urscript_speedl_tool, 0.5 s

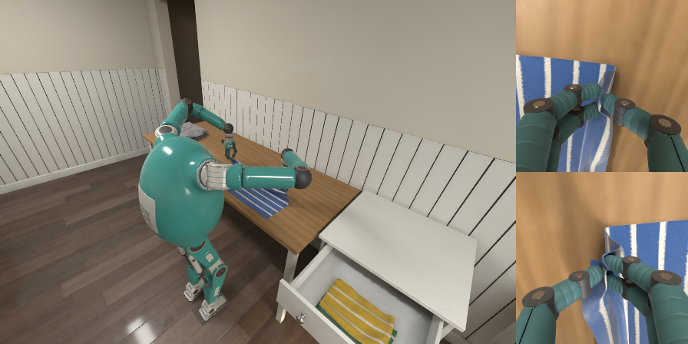R 205 752 1052, 9 99 7, -76 11 -64, 0, tips 0 -7 143, 12 9 145, -12 9 145. L -156 751 1407, 9 99 8, 64 -11 76, 0, tips 0 8 144, 12 -9 145, -12 -7 145. Base. Camera 1666, 2 52 85, 100 -5 0

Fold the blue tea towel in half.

speedl(in_tool([0.009, 0.113, 0.010, 0.10, 0.00, -0.20]), a=5) # right
rq_move(255) # right
set_thumb([0.000, 0.000, 0.000]) # right
set_index([0.000, 0.000, 0.000]) # right
set_middle([0.000, 0.000, 0.000]) # right
speedl(in_tool([0.009, -0.114, 0.009, -0.10, -0.01, 0.18]), a=5) # left
rq_move(255) # left
set_thumb([0.000, 0.000, 0.000]) # left
set_index([0.000, 0.000, 0.000]) # left
set_middle([0.000, 0.000, 0.000]) # left
set_base([0.000, 0.000, 0.000])
